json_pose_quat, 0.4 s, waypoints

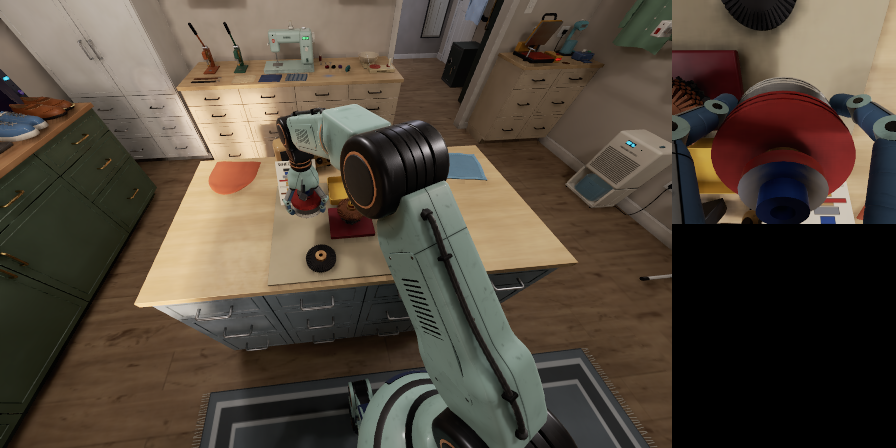R 567 240 136, -1 -1 -100, 51 86 -1, 95, tips 0 -55 146, 47 27 147, -49 28 147. Base. Head -6 51. Camera 46 202 667, 62 -7 -78, -11 -99 0
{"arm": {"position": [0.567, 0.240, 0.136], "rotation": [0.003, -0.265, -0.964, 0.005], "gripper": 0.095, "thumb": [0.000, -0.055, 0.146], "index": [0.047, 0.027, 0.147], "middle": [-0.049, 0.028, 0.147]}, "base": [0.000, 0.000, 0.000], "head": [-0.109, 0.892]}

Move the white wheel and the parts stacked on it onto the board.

{"arm": {"position": [0.566, 0.266, 0.051], "rotation": [0.002, -0.264, -0.964, 0.003], "gripper": 0.080, "thumb": [0.000, -0.045, 0.146], "index": [0.032, 0.019, 0.145], "middle": [-0.034, 0.020, 0.146]}}
